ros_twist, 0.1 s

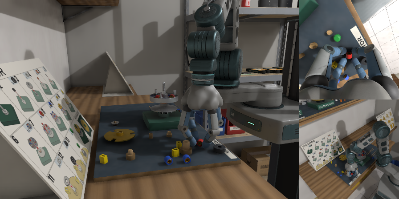R 418 189 893, 0 0 -100, -13 99 0, 29, tips 0 -24 158, 24 0 157, 0 24 157, -24 0 157. Base. Camera 693 725 1154, -23 -94 -24, -97 24 -2

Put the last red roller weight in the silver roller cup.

twist: {linear: {x: 0.000, y: 0.000, z: 0.000}, angular: {x: 0.00, y: 0.00, z: 0.05}}
gripper: {position: 0.019}
thumb: {thumb_x: 0.000, thumb_y: 0.030, thumb_z: 0.000}
index: {index_x: -0.026, index_y: 0.000, index_z: 0.000}
middle: {middle_x: 0.000, middle_y: -0.025, middle_z: 0.000}
ring: {ring_x: 0.026, ring_y: 0.000, ring_z: 0.000}
cmd_vel: {linear: {x: 0.000, y: 0.000}, angular: {z: 0.00}}
